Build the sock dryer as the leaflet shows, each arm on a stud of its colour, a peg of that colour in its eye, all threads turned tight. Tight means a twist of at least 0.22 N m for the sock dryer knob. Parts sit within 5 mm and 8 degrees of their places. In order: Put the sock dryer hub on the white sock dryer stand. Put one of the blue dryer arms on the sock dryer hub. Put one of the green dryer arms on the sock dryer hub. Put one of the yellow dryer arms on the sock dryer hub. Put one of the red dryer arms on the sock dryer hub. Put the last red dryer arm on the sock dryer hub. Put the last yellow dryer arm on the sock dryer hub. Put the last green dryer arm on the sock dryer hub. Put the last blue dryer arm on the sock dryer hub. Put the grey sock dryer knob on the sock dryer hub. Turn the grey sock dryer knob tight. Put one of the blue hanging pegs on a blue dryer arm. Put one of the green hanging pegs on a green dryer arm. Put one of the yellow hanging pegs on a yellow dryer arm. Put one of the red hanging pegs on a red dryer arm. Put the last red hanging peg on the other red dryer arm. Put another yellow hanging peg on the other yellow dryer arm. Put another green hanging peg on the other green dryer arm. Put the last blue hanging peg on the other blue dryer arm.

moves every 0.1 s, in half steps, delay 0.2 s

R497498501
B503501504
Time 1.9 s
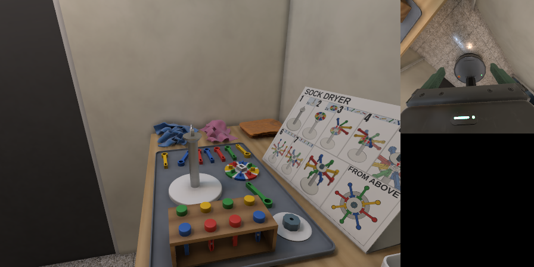C521 R411532290500600500459500409110e335436329

B511505513
B521511526
B531518539
R506502502 B540523550
B547527559
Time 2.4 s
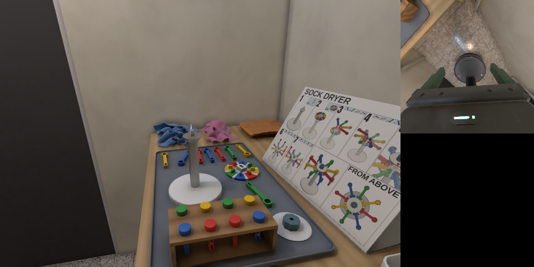C521 R420531297500600500464500407110e341436330

B552530566
B555532571
B557533573
B556533573
B554532570
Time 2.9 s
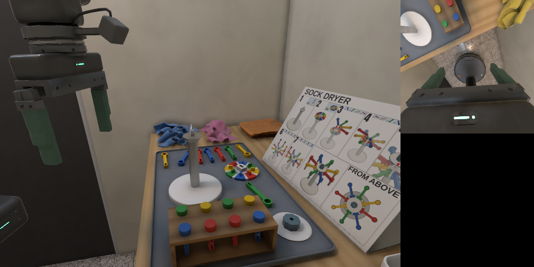C521 R458532333500600500487500401110e371436345

B549529564
B543525556
B536520546
B528515534
B517509522
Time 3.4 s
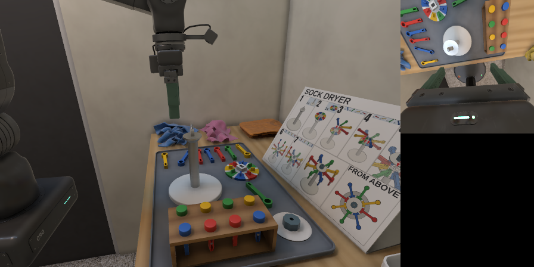C521 R486532377500600500511500401110e400436370

B507503509
hold
hold
hold
hold
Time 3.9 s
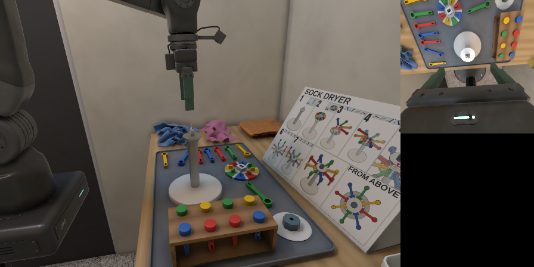C521 R491532387500600500516500401110e407436378

hold
hold
R500488500500500500460
R503472500500500500460
R508448501500500500460
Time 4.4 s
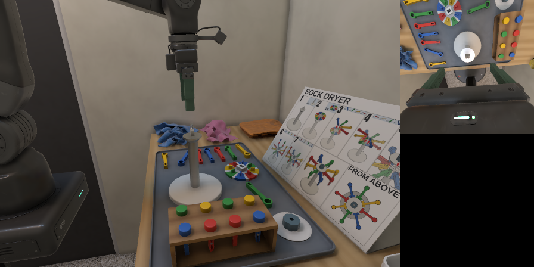C521 R491532388500600500516500401110e407436378

R513426500
R525406504500500500460
R535396506500500500460
R546410508500500500474
R549432508
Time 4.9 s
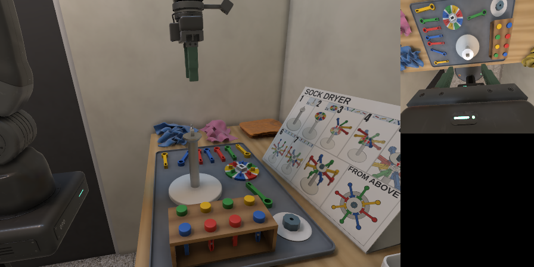C521 R496513388500600500516500401056e406436377

R542458506
R528478504
R511492502
hold
hold
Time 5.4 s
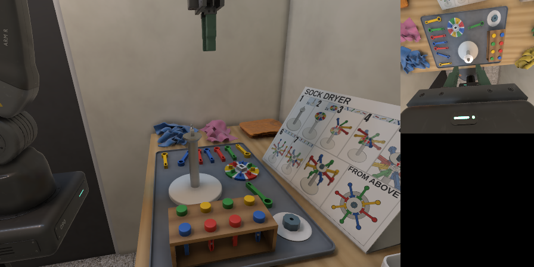C521 R506500390500600500516500401040e414438379

hold
hold
R496498498
hold
hold
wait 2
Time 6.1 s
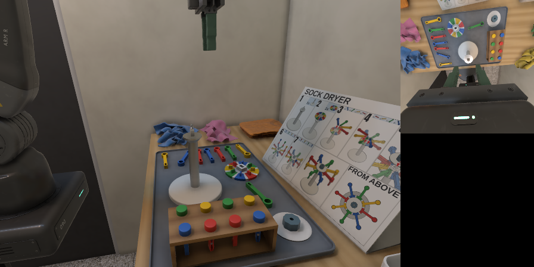C521 R506500390500600500516500401040e414438379

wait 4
R498486501
R501474504500502500500
R510478513500508500500
R519492526502514499493
R532522539500526500500
R540552547500536500500
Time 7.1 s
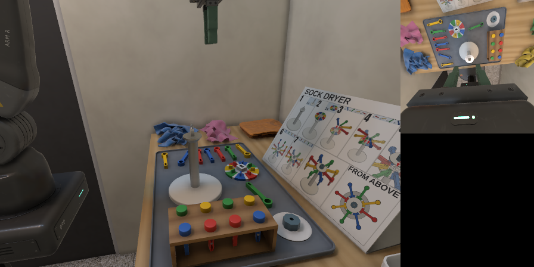C521 R508496392500600500512500401040e415439380

R544586545500544500500
R539610536500550497500
R532624526500550497500
R527628520502548499500
R525628516502546499500
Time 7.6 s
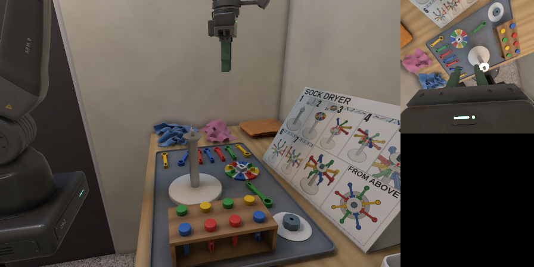C521 R519517403500600500474500403033e427444386

R524628515500546500500
R524628515500546500500
R524630515502546499500
R524628515500546497500
R524624515500544497500
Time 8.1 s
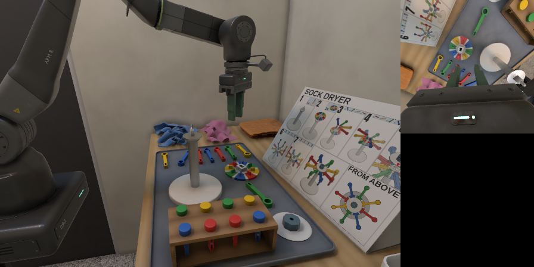C521 R526552408499600500436499424033e441454392

R520610513502538499500
R514592509500528500500
R508564504500516500500
R501540502
R499516498
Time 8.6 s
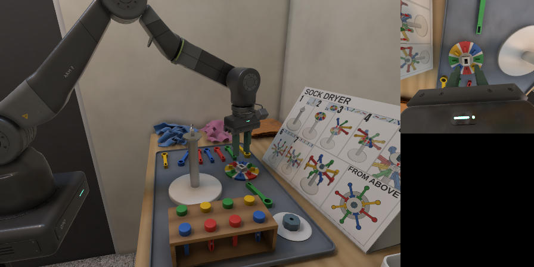C521 R531582411500600500414499449033e456469399

hold
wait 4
R499496498
hold
hold
hold
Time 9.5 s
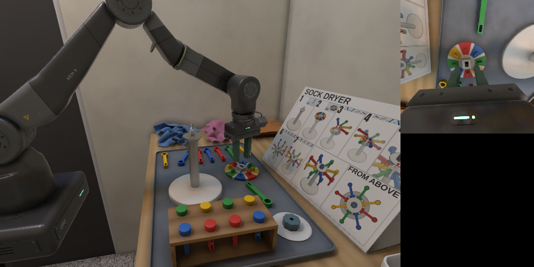C521 R532585411500600500413500450033e458471400

R500508500
R500518500
R500528500
R500532500
R499530498
R497524500
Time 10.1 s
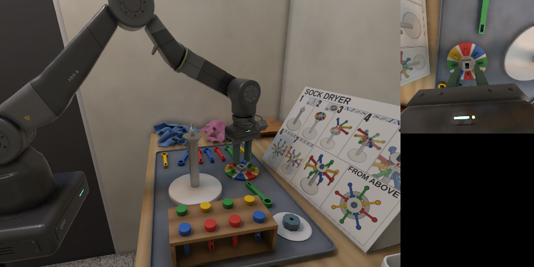C521 R532589411500600500413500450033e460473400

hold
R499502498
R499498498
R499498498500500500467
hold
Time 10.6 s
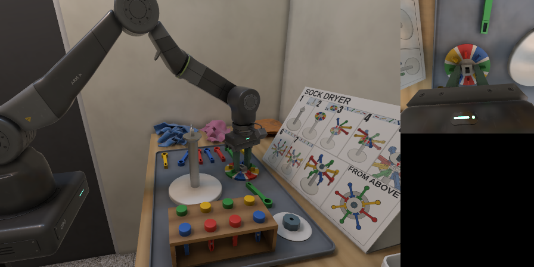C521 R532594411500600500413500450033e461476401

hold
hold
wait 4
R497488500
R496472498
R492446496502502499500
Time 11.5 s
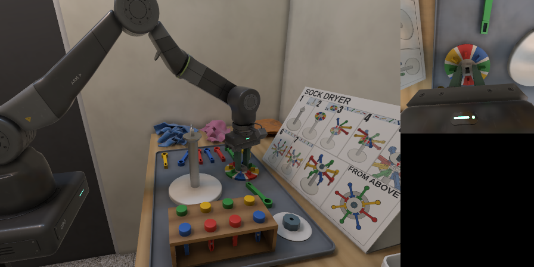C521 R532594411500600500413500450024e461476401

R487422492502506499500
R475402484500510500500
R466390478498514501500
R461382474500516500500
R458382474500516500500
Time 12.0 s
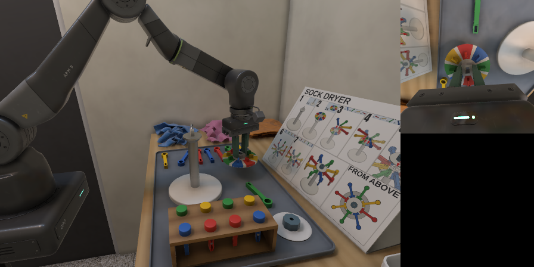C521 R529578410500600500411501454024e454466398

R453386470500516500500
R445394466498516501500
R432404459498516501500
R421418452500518500500
R415442446501518502500
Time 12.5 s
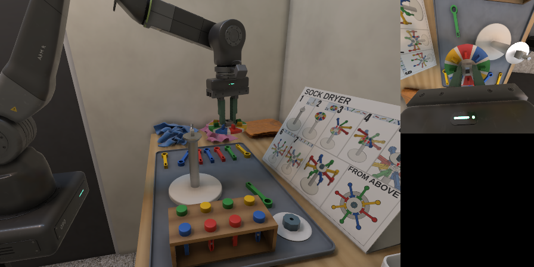C521 R517548402501600500405501468024e434449389

R416464448501516502500
R430486457498512501500
R449502468498508501500
R471516482
R487522492
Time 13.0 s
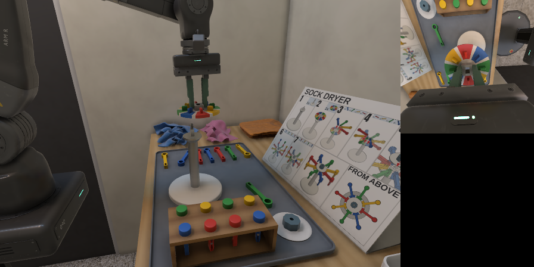C521 R497534389501600500402501482024e412438379

R496514498
hold
hold
hold
hold
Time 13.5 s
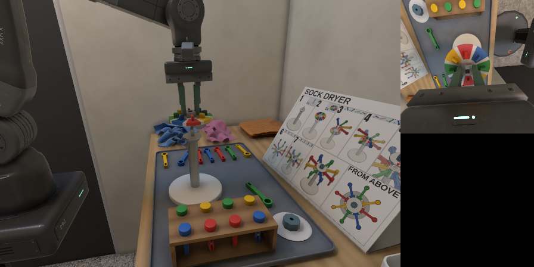C521 R493538387500600500401500483024e411437379

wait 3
R497500500
R497504500
R499512498
R499518498
R499522498
R498522501
R498520501
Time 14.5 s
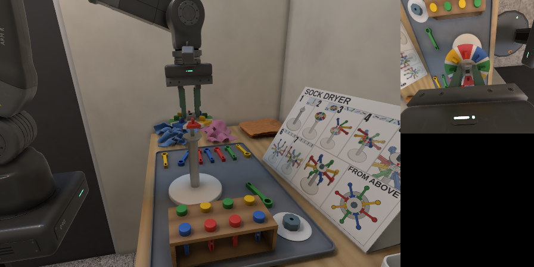C521 R493541387500600500401500483024e412437379

R499518498
R499520498
R497522500
R496522498
R496514498
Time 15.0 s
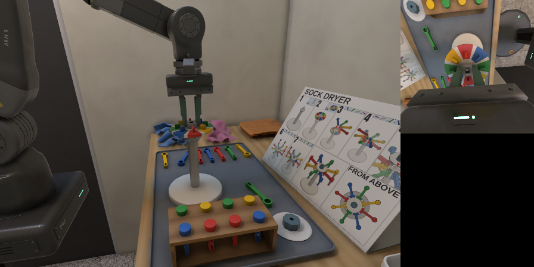C521 R493546387500600500401500483024e415438380

R496506498500500500500
hold
hold
R496500498500500500510
hold
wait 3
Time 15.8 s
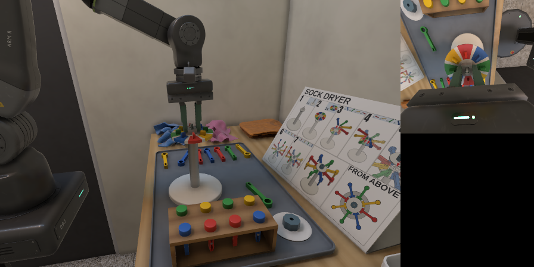C521 R493550387500600500401500483024e416439380

hold
R500492500
R500480500
R498464501
R499448506
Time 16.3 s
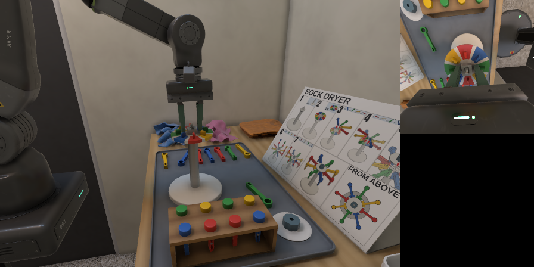C521 R493549387500600500401500483034e416439380

R503448520500500500492
R510468547
R518494574500498500500
R526516598
R528536611
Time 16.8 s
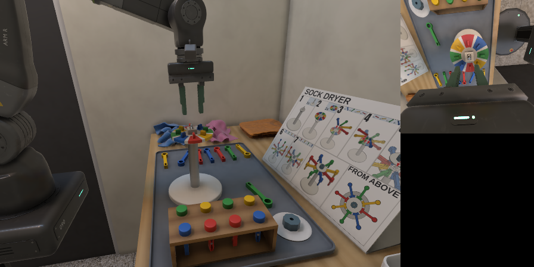C521 R495539394500600500401500483034e413438380

R528558611502498499500
R524578599
R521596584502498499500
R518608571
R517614560502498499500
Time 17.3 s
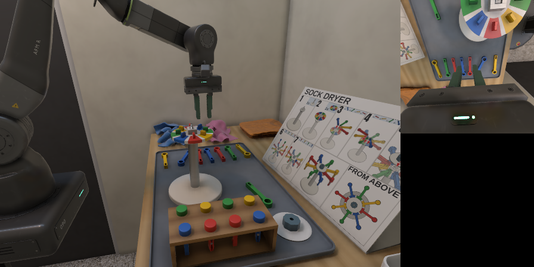C521 R502554422500600500402500481026e425445395

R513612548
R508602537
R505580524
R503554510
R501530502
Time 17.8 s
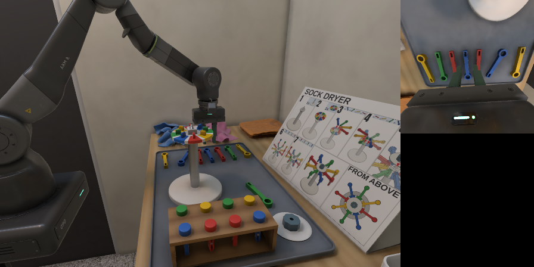C521 R506583436500600500402500480026e440460410

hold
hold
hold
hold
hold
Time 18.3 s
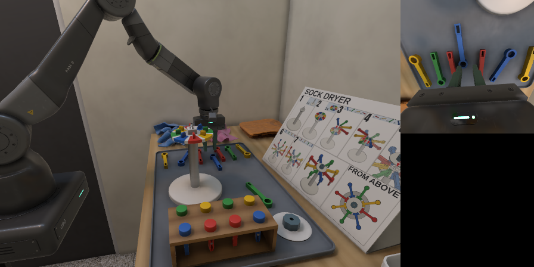C521 R506588437501600500402500480026e444465414

R498486497
R498474497
R501474494
R505482486500498500500
R513490468
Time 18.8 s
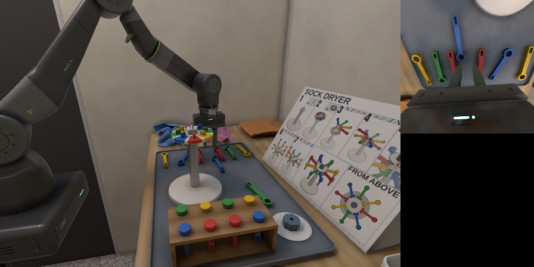C521 R506585437501600500402501480026e443463413

R520494450500498500500
R518502451
R514510465
R506520481
R501526492
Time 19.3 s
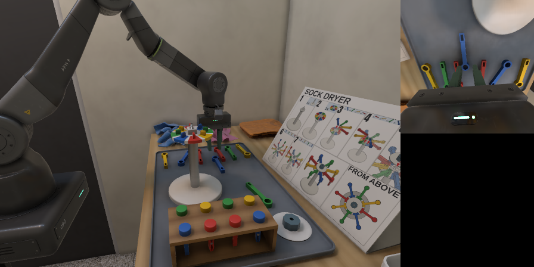C521 R510584428500600500402500479026e444462408

R499518498
hold
hold
hold
hold
hold
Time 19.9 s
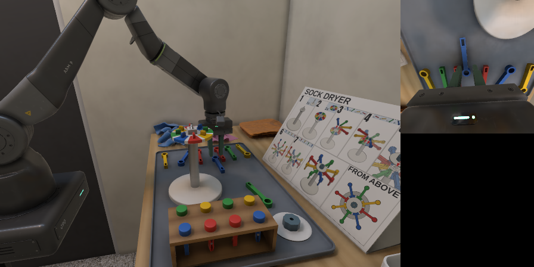C521 R511588426500600500402500479026e447465408

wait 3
R499488498
R499476498
R499474496
R500480490
R508488477
R515496464
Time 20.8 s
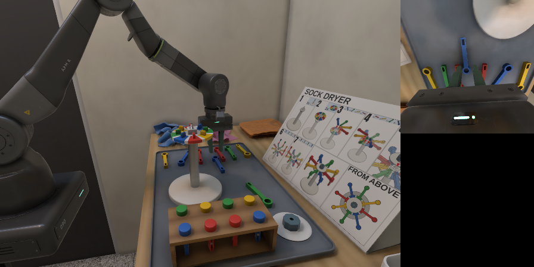C521 R511584426501600500402501479026e446463407

R514506465
R508512477
R502520489
R499524496
R497516500
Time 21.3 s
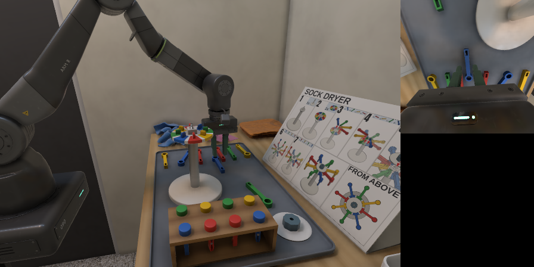C521 R514585419500600500402500479026e448463404

hold
hold
R499498498
hold
hold
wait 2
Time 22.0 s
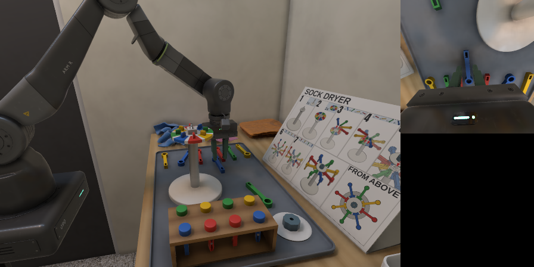C521 R514588419500600500402500479026e449465404

hold
R499506498
R499516498
R499528498
R499534498
R499530498
R498520497
R496510498
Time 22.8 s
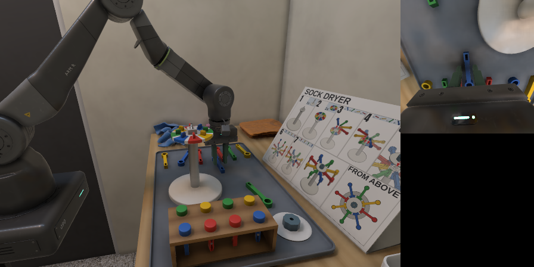C521 R514594419500600500402500479026e452468405

hold
hold
R499498498500500500475
hold
hold
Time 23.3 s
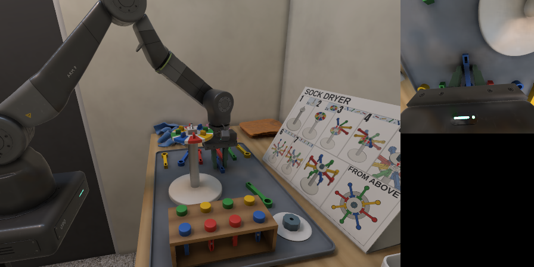C521 R514597419500600500402500479026e453469406

hold
hold
hold
R499486498
R499470498
R499444498500504500500
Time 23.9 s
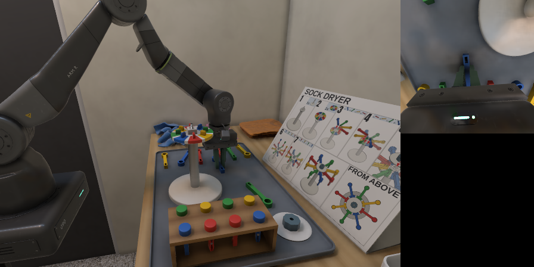C521 R514597419500600500402500479011e453469406

R499420498500512500500
R499396498500526500500
R497380500500536500500
R496372498500542500500
R493374490501546502500
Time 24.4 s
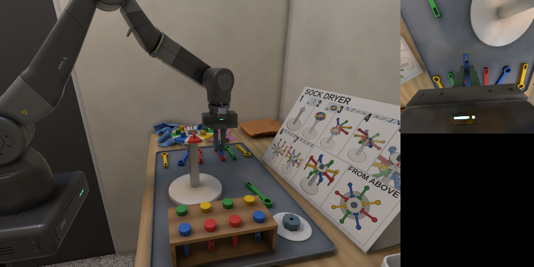C521 R514577419500600500400500492011e446461402

R484380475501552502500
R473390458500554500500
R461416442500552500500
R457446432500546500500
R460478440498532501500
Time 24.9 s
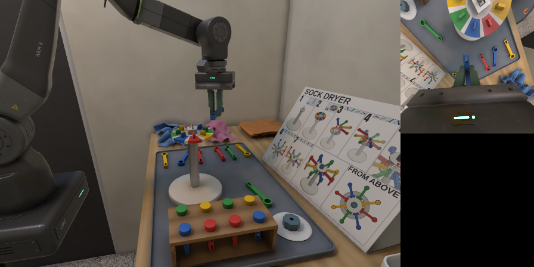C521 R510545412501600500407501537011e430447393

R471500454498520501500
R484516475498512501500
R492520489
R496514498
hold
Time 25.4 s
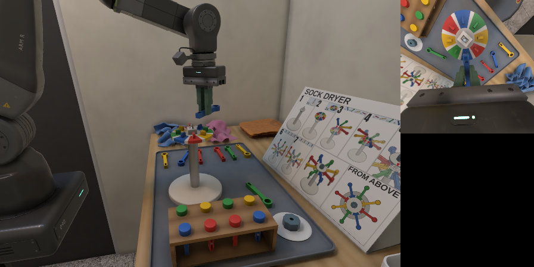C521 R502543401500600500419500558011e421442386

hold
hold
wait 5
R499510498502500499500
R499518498
R499520498
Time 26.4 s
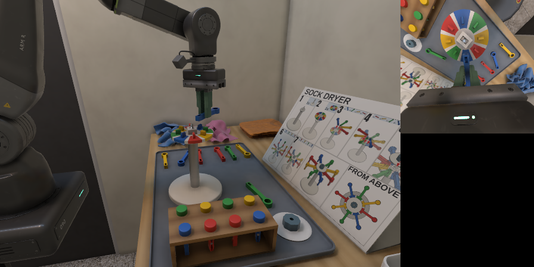C521 R502544401500600500418500558011e422442386

R499518498
R499516498
R497514500
R497508500
hold
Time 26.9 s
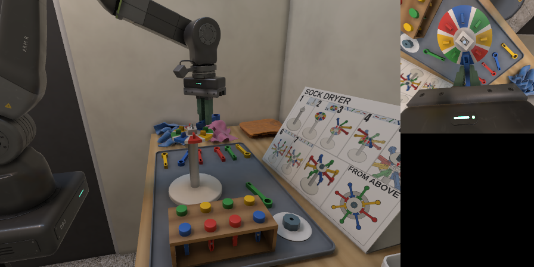C521 R503550400500600500418500558011e424443386

hold
R499500498500500500514
hold
hold
hold
hold
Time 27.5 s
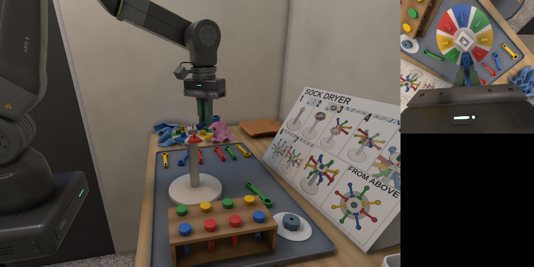C521 R502550400500600500418500558011e425443387

R497498500
R497492500
R497482500
R500468497500498500500
R507454492500496500500
R521456482502490499500
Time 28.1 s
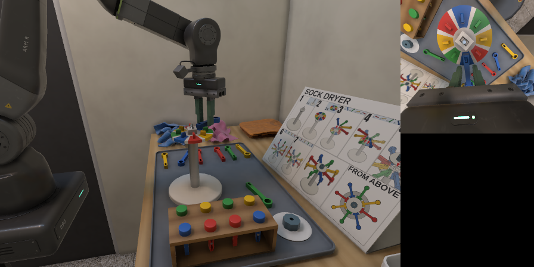C521 R502549400500600500418500558025e424443386

R539474468500480500500
R559496456500468500500
R579514446500456500500
R582536443500448500500
R577562450500442500500
